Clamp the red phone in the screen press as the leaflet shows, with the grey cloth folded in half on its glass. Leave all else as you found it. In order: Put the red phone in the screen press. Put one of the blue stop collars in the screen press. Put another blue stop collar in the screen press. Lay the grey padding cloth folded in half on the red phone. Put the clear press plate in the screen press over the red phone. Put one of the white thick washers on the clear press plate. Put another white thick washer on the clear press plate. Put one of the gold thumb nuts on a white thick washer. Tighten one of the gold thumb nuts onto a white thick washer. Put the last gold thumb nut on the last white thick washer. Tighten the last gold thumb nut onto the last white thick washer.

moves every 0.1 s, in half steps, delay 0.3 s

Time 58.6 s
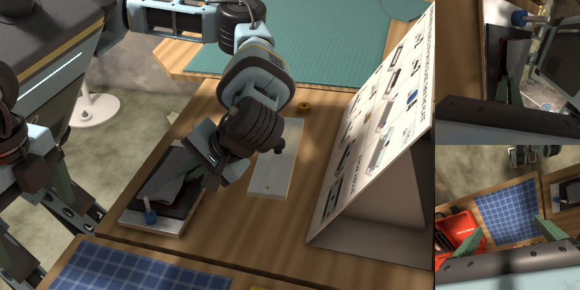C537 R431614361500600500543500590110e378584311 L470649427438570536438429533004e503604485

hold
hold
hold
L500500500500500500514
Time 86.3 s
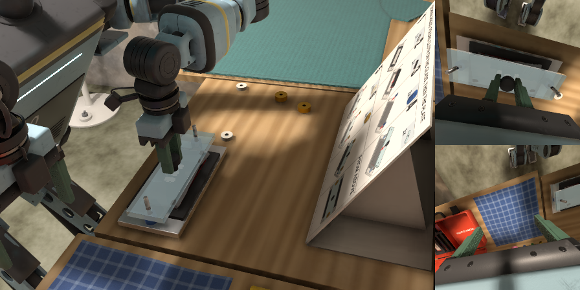C537 R431614361500600500543500590110e379584311 L466646430501600500534499594029e506592495

hold
L500502500
L502502500500500500517
L502500500
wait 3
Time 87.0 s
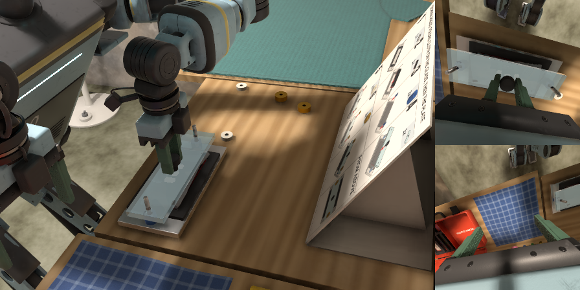C537 R431614361500600500543500590110e379584311 L466646430502600500534499594037e506592495

hold
L500484500500504500500
L500466502500506500500
L502454504500510500500
L506452512500514500500e498466514
L519468528500522500500e503480538
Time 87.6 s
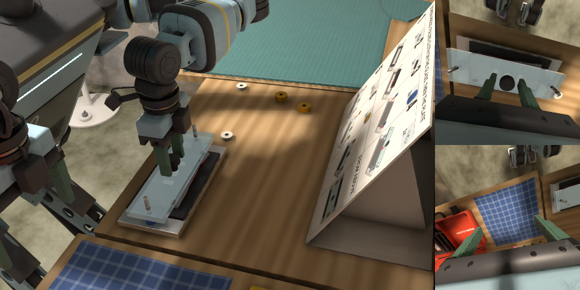C537 R431614361500600500543500590110e379584311 L466645430501600500535499594046e506592495

L529488541500530500500e505500556
L533500549502534502500e503508560
L533500551502536500500
L533500551500536500500
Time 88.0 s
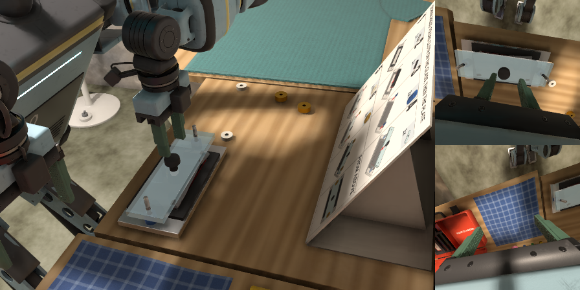C537 R431614361501600500543500590110e378584311 L468636433502600500545499589046e506586499

L535500551500534500503
L537500551500534500500
L537500551500534500496
L535500549502534500500
